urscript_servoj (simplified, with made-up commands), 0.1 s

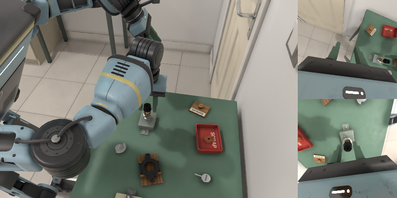R joints 116 -1 -79 71 -99 99 162, 534 59 82, 0 -1 -100, -100 2 0, 35. L joints 102 57 -55 124 60 -95 -120, 539 281 168, 57 3 -82, 5 -100 -1, 44. Torso joints 346. Base. Camera 609 -444 662, -10 68 -73, 99 13 -1
right: servoj([2.0190, -0.0172, -1.3819, 1.2398, -1.7290, 1.7267, 2.8248])
right: rq_move(174)
left: servoj([1.7874, 1.0033, -0.9677, 2.1703, 1.0479, -1.6603, -2.1008])
left: rq_move(153)
set_torso([0.346])
set_base([0.000, 0.000, 0.0000])

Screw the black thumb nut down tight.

right: servoj([2.0297, -0.0145, -1.3980, 1.2402, -1.7118, 1.7145, 2.4139])
